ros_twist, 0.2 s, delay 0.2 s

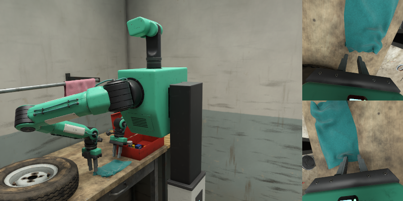R 428 -123 40, -1 26 -96, 100 1 -1, 31. L 410 99 46, -6 1 -100, -100 -1 6, 31. Base. Camera -547 971 656, 53 -83 -17, -84 -54 -2

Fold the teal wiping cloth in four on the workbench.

right_twist: {linear: {x: 0.001, y: 0.005, z: -0.034}, angular: {x: 0.00, y: 0.01, z: 0.01}}
right_gripper: {position: 0.031}
left_twist: {linear: {x: 0.001, y: -0.001, z: -0.043}, angular: {x: 0.04, y: 0.00, z: 0.00}}
left_gripper: {position: 0.031}
cmd_vel: {linear: {x: 0.000, y: 0.000}, angular: {z: 0.00}}
